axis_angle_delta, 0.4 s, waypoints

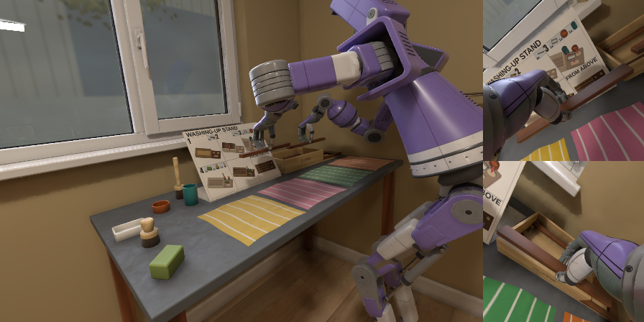R 488 -128 144, -4 0 -100, 100 -2 -4, 19, tips 15 28 124, 21 63 125, 4 62 125, -13 61 121. L 446 228 173, 0 0 -100, -100 0 0, 19, tips 15 -28 124, 21 -63 125, 4 -63 125, -12 -62 122. Base. Camera -208 930 329, 74 -64 -21, -66 -74 -8

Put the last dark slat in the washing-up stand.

right position: 6.6 0.3 -1.7; rotation: 0.07 0.61 -0.79 2.9; gripper: 0.4; thumb: -0.2 1.7 -0.5; index: 0.0 -0.7 -0.2; middle: 0.0 -0.6 -0.2; ring: 0.1 -0.4 -0.2
left position: 0.0 0.0 0.0; gripper: 0.4; thumb: 0.1 -1.7 -0.5; index: -0.1 1.0 -0.3; middle: 0.1 0.5 -0.2; ring: 0.0 0.2 0.0
base: 0.0 0.0 0.0
